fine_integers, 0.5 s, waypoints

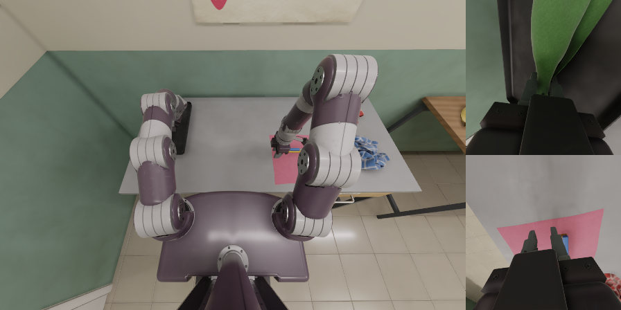R 378 -216 884, 1 0 -100, 100 -1 1, 30. L 571 386 836, 1 57 -82, -1 -82 -57, 26. Base. Head 0 62. Camera 8 0 1561, 47 0 -88, 0 -100 0
37781,-21619,88358,22243,22073,167,2974,57092,38649,83580,-25382,96,-75,2609,0,0,0,9,10834

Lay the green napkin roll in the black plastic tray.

37785,-21588,88367,22247,22078,176,2973,57478,36675,82815,-28378,108,-81,2140,6,10,0,12,10832
